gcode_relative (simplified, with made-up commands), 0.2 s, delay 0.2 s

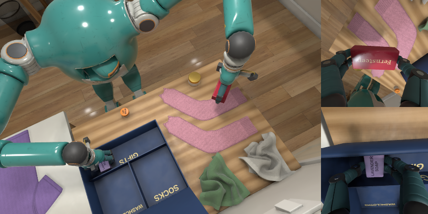R 488 -124 36, 0 0 -100, -10 100 0, 39, tips 0 -29 145, 12 28 147, -12 27 147. L 422 421 182, 1 0 -100, 71 -71 0, 94, tips 0 56 146, 12 -55 147, -12 -55 147. Base. Camera 689 143 852, -39 5 -92, 34 94 -9

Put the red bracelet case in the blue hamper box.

T1 G91 G1 X0.1 Y-0.1 Z-4.7 A0.0 B0.0 C0.0 S24.2
T2 G91 G1 X0.0 Y0.0 Z0.0 A0.0 B0.0 C0.0 S79.3
